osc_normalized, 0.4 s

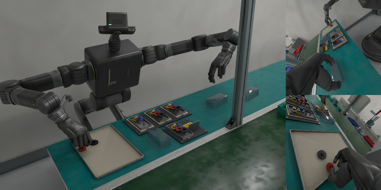R 487 -374 19, 0 0 -100, 82 58 0, 7, tips 18 31 106, 18 63 108, 6 43 74, -10 40 66, -21 39 60. L 502 379 121, 0 0 -100, -17 99 0, 59, tips 15 -10 125, 24 -84 125, 6 -84 125, -10 -40 66, -21 -39 60. Base. Camera 1400 -604 661, -78 46 -43, 54 84 -7

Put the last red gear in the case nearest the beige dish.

[0.004, 0.004, -0.075, 0.000, 0.000, 0.000, 0.85, 0.000, 0.000, 0.000, 0.000, 0.000, 0.000, 0.000, 0.000, 0.000, 0.000, 0.000, 0.000, 0.000, 0.000, 0.000, 0.000, 0.000, 0.000, 0.000, 0.000, 0.000, -0.25, 0.000, 0.000, 0.000, 0.000, 0.000, 0.000, 0.000, 0.000, 0.000, 0.000, 0.000, 0.000, 0.000, 0.000, 0.000, 0.000, 0.000, 0.000]
